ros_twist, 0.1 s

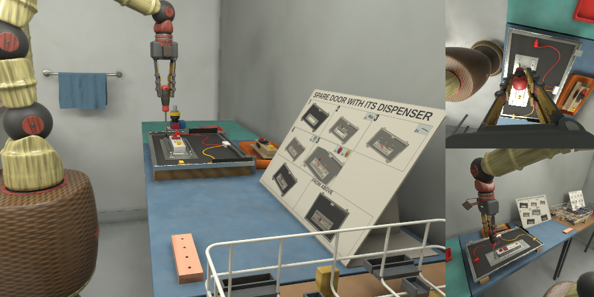R 429 240 191, 1 0 -100, 96 29 0, 30. Camera 431 -1037 301, 17 95 -25, 99 -17 2

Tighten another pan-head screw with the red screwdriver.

twist: {linear: {x: 0.000, y: 0.000, z: 0.000}, angular: {x: 0.01, y: -0.01, z: 2.21}}
gripper: {position: 0.000}
